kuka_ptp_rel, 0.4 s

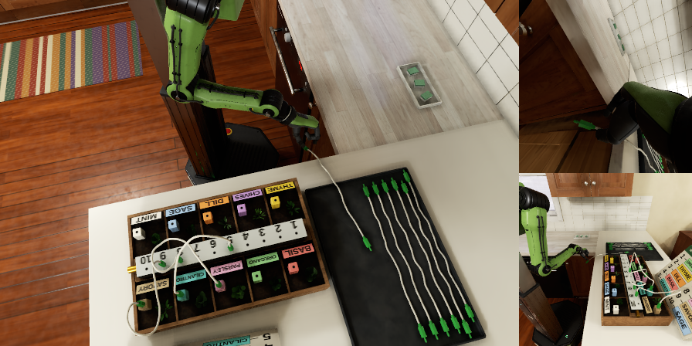R joints -22 1 114 -44 -38, 395 -186 903, 29 -39 -88, 86 50 6, 16, tips 15 25 124, 15 69 125, 6 43 74, -10 40 66. Torso joints 875. Base. Camera 388 -813 1934, -12 41 -90, 97 23 -2

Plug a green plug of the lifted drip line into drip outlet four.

PTP_REL {A1 9.98, A2 0.15, A3 -5.32, A4 -18.23, A5 7.24}
GRIP(15.6)
